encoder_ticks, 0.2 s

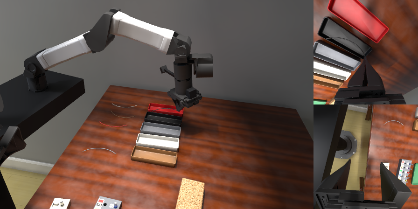R joints 40 3 120 43 76 119, 274 -15 163, 2 34 -94, 97 21 10, 75. L joints -12 64 40 67 90 -48, 562 436 68, 16 3 -99, 59 80 12, 0. Camera 739 -307 573, -28 79 -54, 93 36 5
2506,2079,3418,2534,2912,3401,75,1916,2777,2504,2807,3070,1496,0

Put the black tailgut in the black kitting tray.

2506,2079,3418,2534,2912,3401,75,1920,2793,2498,2816,3070,1497,0
